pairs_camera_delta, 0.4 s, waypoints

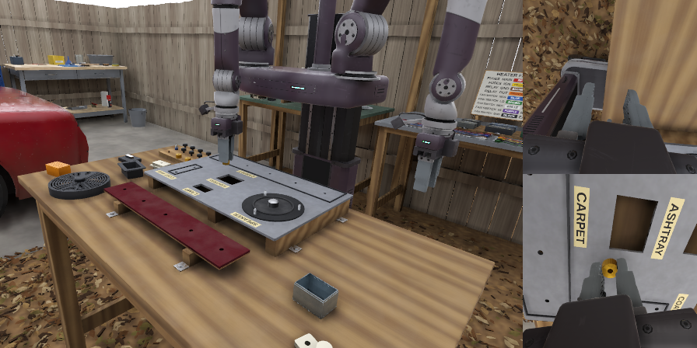R -106 -51 1009, -5 93 35, -41 30 -86, 18. L 387 22 794, -4 94 35, -73 21 -66, 38. Base. Camera 413, 5 -94 -35

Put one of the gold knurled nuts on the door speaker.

R: position x=+71 y=+31 z=-80 rotation rx=+0.9 ry=-25.0 rz=-9.3 grip=-18 | L: position x=+0 y=+0 z=+0 rotation rx=-0.1 ry=+0.0 rz=+0.0 | base forward=+0 left=+0 turn_left=+0.0
